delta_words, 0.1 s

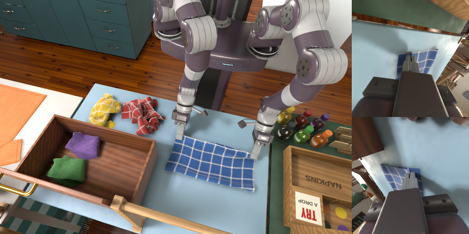R 28 831 440, -13 83 -55, 23 56 79, 2. L 336 830 352, -14 83 -54, -22 -56 -80, 2. Base. Camera 1657, 1 84 55, 100 -1 0

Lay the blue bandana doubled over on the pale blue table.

R right 2 down 6 away 6 tipaway 0 open 3 L right 1 down 6 away 3 close 2 B500500500
